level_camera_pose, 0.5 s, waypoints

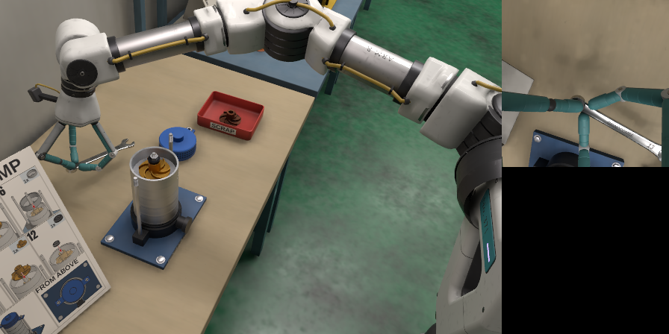R -280 743 662, -12 98 -16, 61 20 77, 10, tips 0 -10 165, 11 5 167, -11 4 167. Base. Camera 1573, 9 71 70, 99 -12 0
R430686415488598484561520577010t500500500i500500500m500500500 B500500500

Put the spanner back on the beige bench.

R430702415488598484561520577000t500499501i495499497m504500498
